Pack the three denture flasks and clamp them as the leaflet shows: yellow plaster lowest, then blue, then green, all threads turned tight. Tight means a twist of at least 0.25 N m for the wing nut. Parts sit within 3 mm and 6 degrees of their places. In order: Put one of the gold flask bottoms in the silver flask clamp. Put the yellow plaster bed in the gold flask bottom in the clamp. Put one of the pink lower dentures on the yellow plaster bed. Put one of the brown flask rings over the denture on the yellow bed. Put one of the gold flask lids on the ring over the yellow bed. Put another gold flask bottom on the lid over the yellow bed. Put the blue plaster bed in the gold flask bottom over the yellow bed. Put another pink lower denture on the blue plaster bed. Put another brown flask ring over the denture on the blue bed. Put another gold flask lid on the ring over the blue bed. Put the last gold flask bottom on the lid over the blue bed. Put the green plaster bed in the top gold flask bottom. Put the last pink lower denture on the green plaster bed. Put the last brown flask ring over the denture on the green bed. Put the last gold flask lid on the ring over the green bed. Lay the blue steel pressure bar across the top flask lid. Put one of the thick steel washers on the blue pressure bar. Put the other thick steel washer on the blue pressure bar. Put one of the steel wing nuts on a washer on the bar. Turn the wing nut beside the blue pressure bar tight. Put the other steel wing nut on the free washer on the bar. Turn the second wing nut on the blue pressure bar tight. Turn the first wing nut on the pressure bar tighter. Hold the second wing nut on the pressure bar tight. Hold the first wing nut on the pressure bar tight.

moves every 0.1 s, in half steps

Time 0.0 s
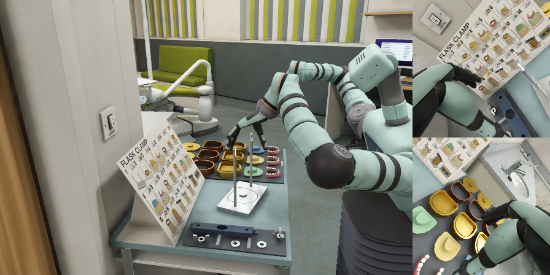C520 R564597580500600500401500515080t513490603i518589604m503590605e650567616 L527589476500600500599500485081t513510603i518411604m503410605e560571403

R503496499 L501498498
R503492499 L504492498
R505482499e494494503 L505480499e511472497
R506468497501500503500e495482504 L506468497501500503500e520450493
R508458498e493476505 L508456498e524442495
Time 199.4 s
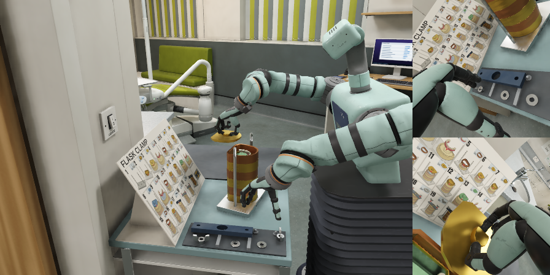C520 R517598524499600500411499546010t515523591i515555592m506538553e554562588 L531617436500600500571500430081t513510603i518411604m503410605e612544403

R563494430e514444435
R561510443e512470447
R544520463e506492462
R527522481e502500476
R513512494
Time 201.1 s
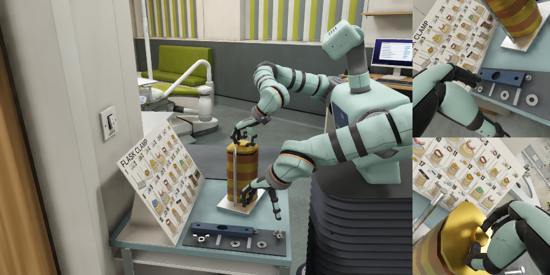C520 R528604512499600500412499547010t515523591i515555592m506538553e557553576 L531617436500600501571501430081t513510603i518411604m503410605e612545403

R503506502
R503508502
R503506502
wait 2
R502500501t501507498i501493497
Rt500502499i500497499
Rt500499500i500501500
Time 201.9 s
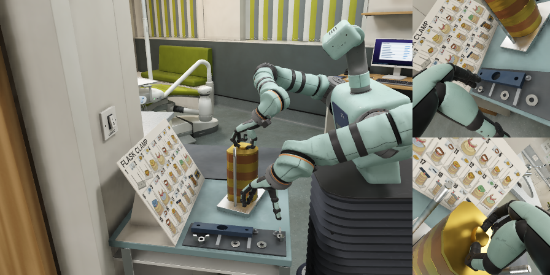C520 R528606512499600500412499547011t515523590i515555591m506538553e557554576 L531617436500600501571501430081t513510603i518411604m503410605e612545403

Rt500498500
Rt500497500i500502500
R502498504t500497500i500503500
Rt499494501i499507500m500500501
Rt499493500i499509500m500499505
Rt498493500i498508500
Rt499494500i498506500m500500505
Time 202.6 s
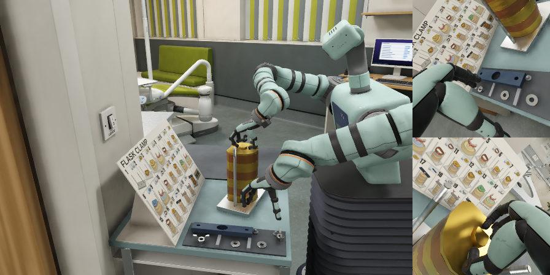C520 R528606513499600500412499547023t513515590i514564591m506537556e557554576 L531617436500600501571501430081t513510603i518411604m503410605e612545403

R502496501t500496500m500500505
R502486501t500499500i500500501m500499505
R503478502t501504500i501494499m500499502
R503482502t500509499i501490498m500500498
Rt500501500i500499500m500500501
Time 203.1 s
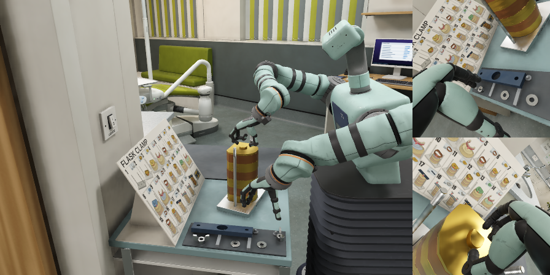C520 R528604513499600500412499547021t513516590i514562590m506536561e557552576 L531617436500600501571501430081t513510603i518411604m503410605e612545403

Rt500499500i500500501
Rt500498500i499503501
R503496502 L503496502
R503484502i500501500e513466494 L503484502e501502491
R503468502501500503500e530426487 L504468500e503494486
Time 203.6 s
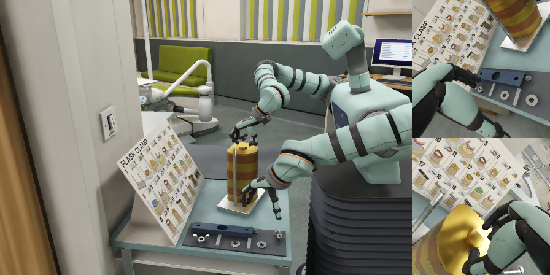C520 R528603513499600500412499547021t513516590i514563591m506536563e559549575 L531616436500600500571500430081t513510603i518411604m503410605e613544403

R506452501t500500501e537412484 L506452501499500502500e503484486
R508444502e537416484 L508446502e504478489
R505448503e532430488 L503448502e502480489
R501458503e522448490 L502458501e500484488
R498460503e520452489 L499460502e500484488
